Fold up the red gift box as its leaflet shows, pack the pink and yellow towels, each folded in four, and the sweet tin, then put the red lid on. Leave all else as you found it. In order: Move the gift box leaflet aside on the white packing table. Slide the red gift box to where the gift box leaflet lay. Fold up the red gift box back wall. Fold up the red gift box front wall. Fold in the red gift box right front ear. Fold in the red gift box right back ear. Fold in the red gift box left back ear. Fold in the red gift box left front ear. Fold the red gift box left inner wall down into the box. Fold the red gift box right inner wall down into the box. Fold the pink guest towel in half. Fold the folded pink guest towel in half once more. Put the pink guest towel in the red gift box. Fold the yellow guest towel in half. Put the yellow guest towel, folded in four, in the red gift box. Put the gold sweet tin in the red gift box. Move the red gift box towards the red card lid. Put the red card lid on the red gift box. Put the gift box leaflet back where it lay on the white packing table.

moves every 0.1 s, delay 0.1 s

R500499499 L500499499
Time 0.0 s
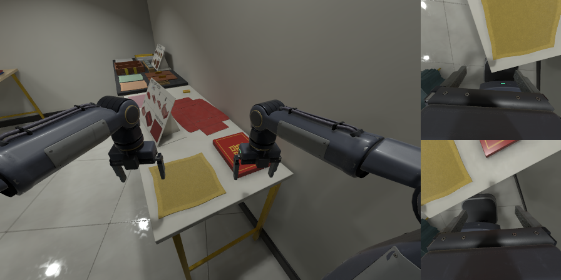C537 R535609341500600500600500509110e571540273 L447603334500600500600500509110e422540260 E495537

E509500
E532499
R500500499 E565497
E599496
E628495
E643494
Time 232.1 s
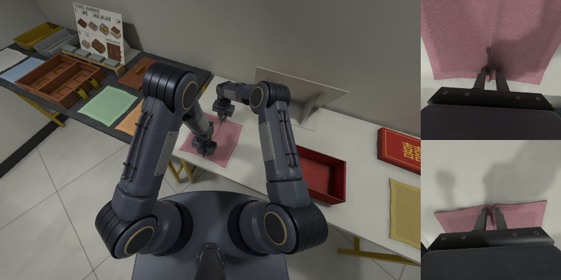C560 R516694396500600501591500458018e542590337 L492694341500600501591500458021e478561317 E500560

L499503498499500500497
R500502498499500500497
L499503498500500500497
R500502498500500500497
L499503498500500500497
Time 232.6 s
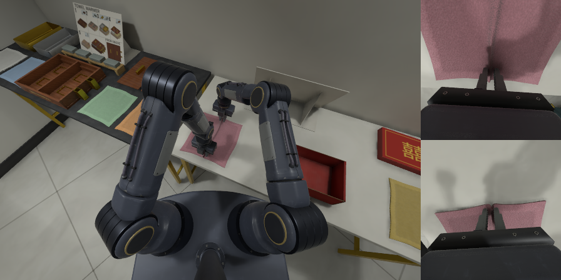C560 R516694396500600500591500458013e543590337 L492694341501600500591500458013e478561317 E500560

R501502499500500500497
L499503498499500500497
R501502498499500499497
L499503498500500501497
R500502499500500500500
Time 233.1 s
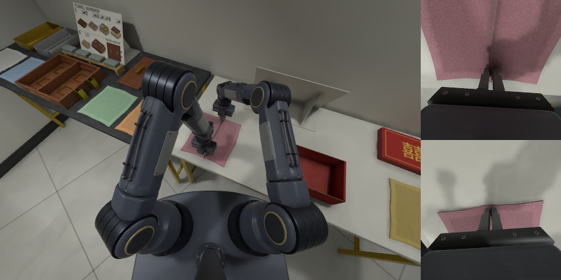C560 R516694396500600500591500458004e542590337 L492694341501600500591499458008e478561317 E500560

hold
hold
R501502498500500500507
L500503498499500500507
hold
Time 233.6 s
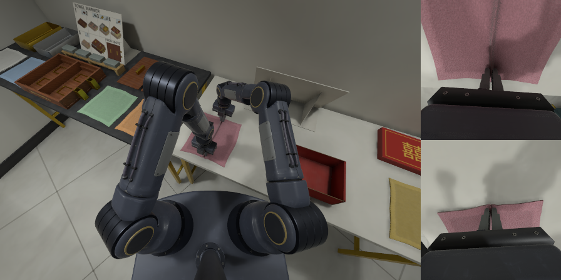C560 R516694396500600501591500458004e542590337 L492694341500600501591500458004e479561316 E500560

hold
hold
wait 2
R500498499499500500504 L499498498500500500504
R500493499 L499493498
R500489499 L499489498
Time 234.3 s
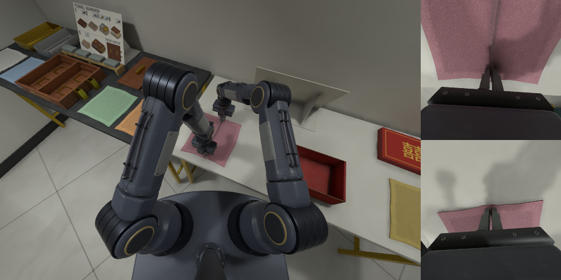C560 R516693396500600500591500458005e543589337 L492694340500600500591500458005e478561316 E500560

R500485498 L500486499
R500479498 L500480499
R500472499 L500473499
R500468500 L500469499
R500469499 L499469499
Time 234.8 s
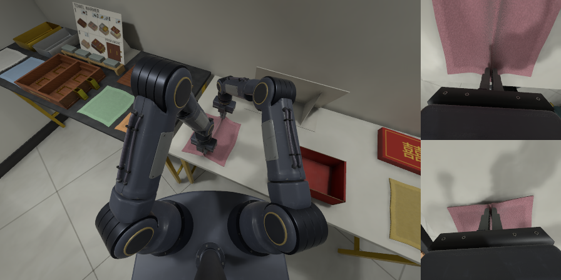C560 R516685395500600500591500458004e543583335 L492685340500600500591500458004e475555311 E500560

R500469499 L499470499
R500469499 L499469499
R500469499 L500470499
R500468500 L500469499
R499469499 L500470499
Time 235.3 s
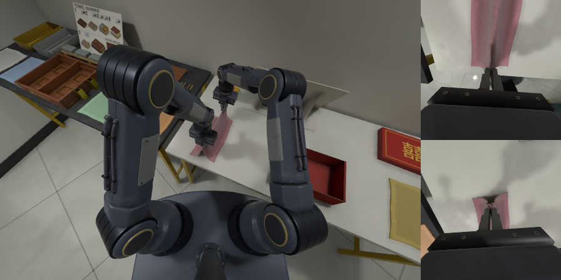C560 R516669395500600500591500458004e545574331 L491669340500600500591500458004e469545302 E500560

R499471499 L500471499
R500481499 L500481499
hold
L500499499
hold
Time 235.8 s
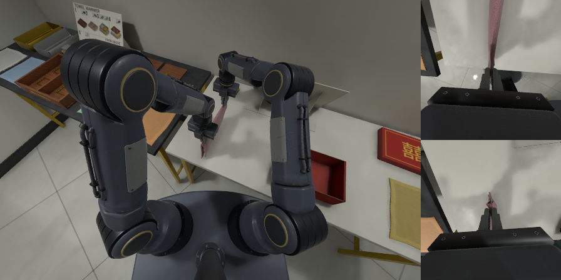C560 R516658395500600500591500458004e545570329 L492658340500600500591500458004e465540296 E500560

R500499499
hold
hold
hold
hold
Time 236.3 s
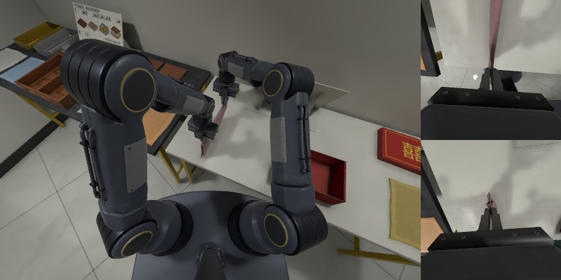C560 R516658395500600499591500458004e545570329 L492658340500600500591500458004e465540296 E500560

hold
hold
hold
hold
hold
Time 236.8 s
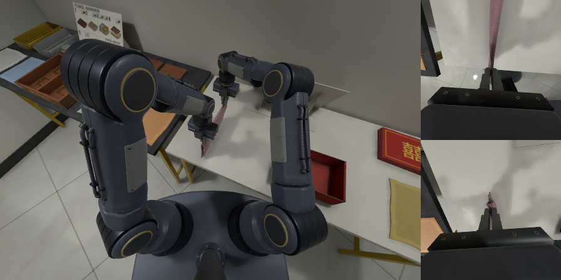C560 R516658395500600500591500458004e545570329 L492658340500600500591500458004e465540296 E500560

hold
hold
hold
hold
hold
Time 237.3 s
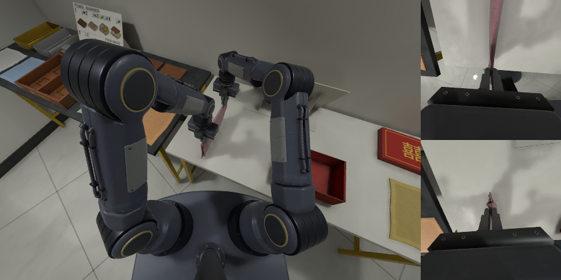C560 R516658395500600500591500458004e545570329 L492658340500600500591500458004e465540296 E500560

hold
hold
hold
R504505497 L504505497
R509511495501500500500e509501501 L509511494
R515515492502500501500 L515516492501500502500
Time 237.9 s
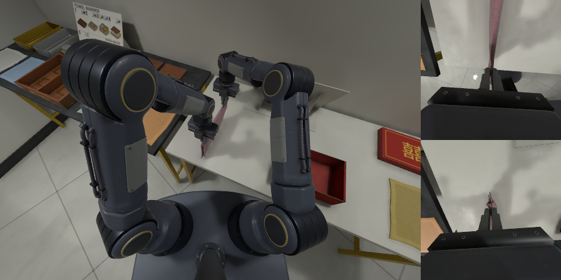C560 R517659395500600500591500458004e546570329 L492659340500600500591500458004e466540297 E500560

R519516490502500504500 L519517490502500504500
R523517489502500505500 L522518488503500505500
R526519488503501506500 L525519487503500506500
R528522486503500507500 L528522486503500507500
R530524485504500507500 L530524486503500506500
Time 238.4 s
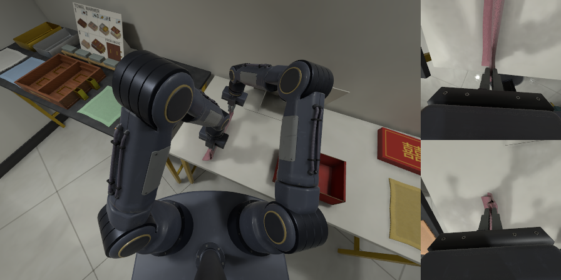C560 R527668391494600503591507458004e556568327 L502668335493600503591507458004e481545296 E500560

R530525485503500507500 L529526485503500506500
R528526485503500507500 L528526485503500506500
R526526487503500507500 L527526486504500507500
R524525488504500506500 L525525488504500506500
R521522489503500505500 L521522489503500505500
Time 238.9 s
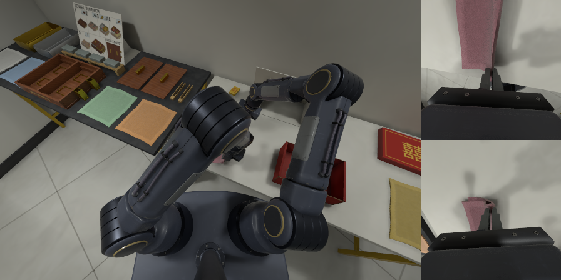C560 R541682384481598508589520459004e572570325 L517682329481598509589521459004e503557290 E500560

R519519490502500505500 L518519490502500504500
R516514491502500504500 L516515491502500504500
R514511492502500503500 L515511492
R511506493 L512506493
R509504495 L509503495500500500500
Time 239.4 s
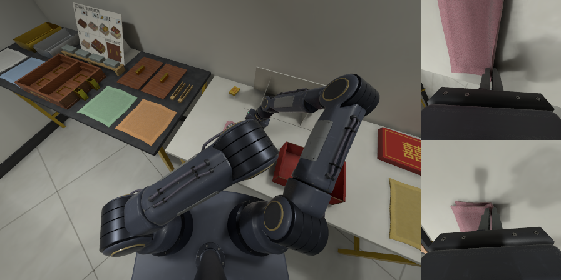C560 R551691379474596512587529460004e584575324 L526691324474596512587529460004e515569284 E500560

R505501497 L504502496
hold
hold
hold
R500500499500500500526 L500499499500500500526
hold
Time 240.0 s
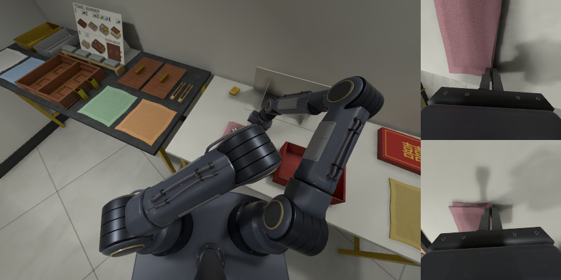C560 R554692378473596512587529460004e586576323 L529692323474596512587529460004e517570283 E500560

hold
L499500500
hold
hold
L499499499
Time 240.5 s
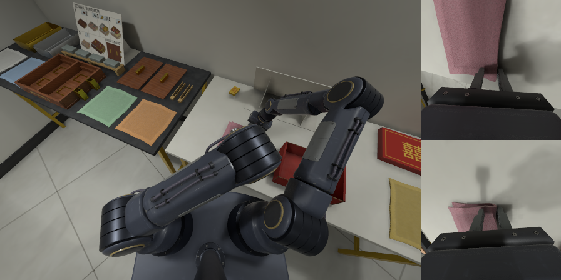C560 R554692378473596512587529460030e586576323 L529692323474596512587529460030e517570283 E500560

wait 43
R499498499499500498520 L499499499499500498520
R499498499497500494500 L499498499497500494500
R499497500496500491500 L499498500496500491500
R498497500496500489500 L498498500496500490500
R499498499495500488500 L499498499495500488500
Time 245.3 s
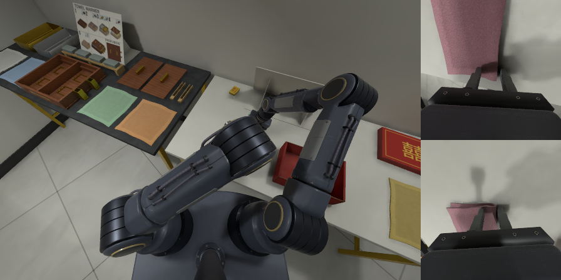C560 R554692378480598509589522459031e581574325 L529692323480598509589522459050e513568287 E500560

R499499499493500485500 L499499498493500485500
R499499499494500486500 L499499499493500486500
R499498500
R501498499499500498500
hold
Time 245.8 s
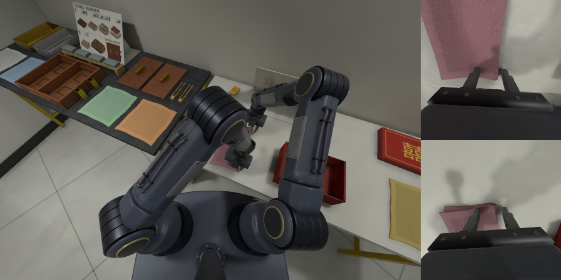C560 R554691378500600500591500459050e567573328 L529692323500600500591500458050e502563299 E500560

hold
R498503499 L499504500
R499506499e503507503 L499507499
R503506497 L502505497
R507502496 L506501496
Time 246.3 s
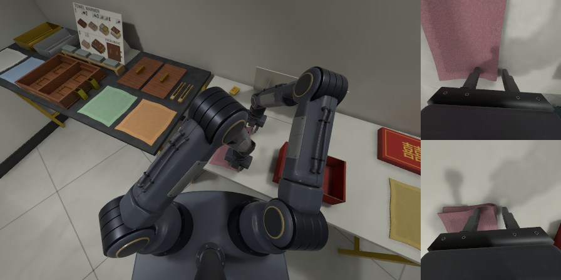C560 R554693378500600500591500458050e567574329 L529693323500600500591500458050e502564300 E500560

R509500494 L508501495
R509501494 L508501495
R507501496
hold
R501500498 L500501499
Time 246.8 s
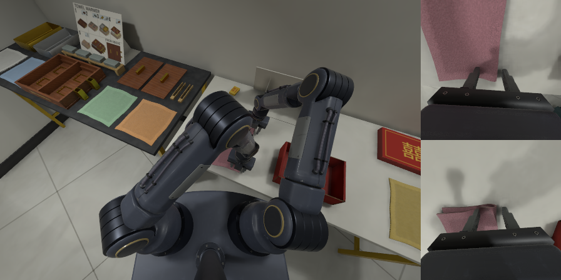C560 R557693377499600500591501459050e570573328 L532693321499600500591501458050e504565298 E500560

hold
R500498498 L500498499
R500486499 L500486499
R500474498500499499500 L499474500500501499500
R499474496501493500500 L494475506501507498500
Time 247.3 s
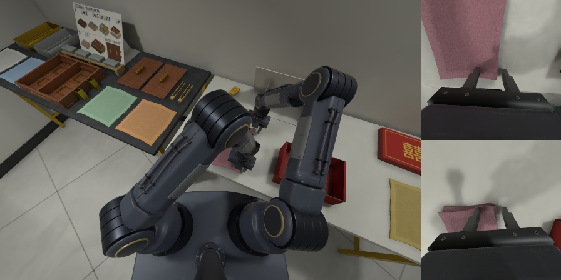C560 R558690376500600500591500458050e570572327 L533690321500600500591500458050e503564297 E500560

R498484494502486500500 L488485512501514498500
R499492493502482501500 L485492517501518498500
R499493493502482501500 L485492518501519498500
R499492492502482501500 L486492517501518498500
R498491492503482500500 L486492516501518498500
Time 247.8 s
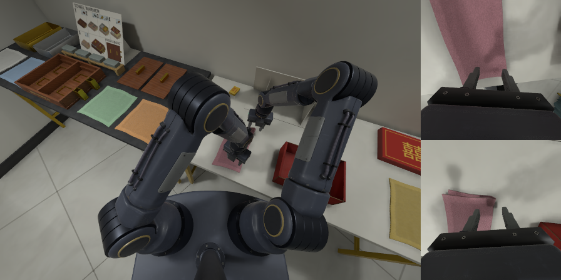C560 R557683374498600503598502483050e573566322 L527683328503600501577498436050e493558302 E500560

R499492492503481500500 L485492517501519497500
R498492493502482501500 L485493516500518497500
R498492492502481501500 L485493517501518498500
R499492492502482501500 L486492517501518498500e477500513
R499492492503482501500 L486492517501519498500
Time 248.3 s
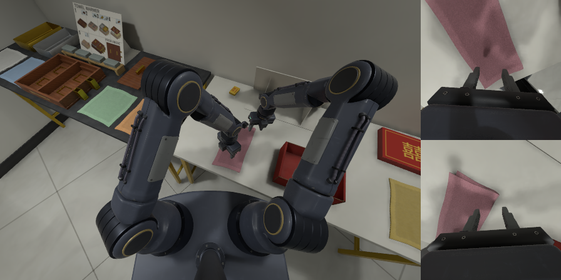C560 R557679370495600506599504516050e578562318 L520680337508600501552496415050e480556310 E500560

R498493492502482501500 L486493516501518498500
R495498490502482501500 L493497515501518497500
R492503488502482501500 L500502513501518497500
R490505487503482501500 L504506512501518498500
R491505487503482501500 L506506512501518498500
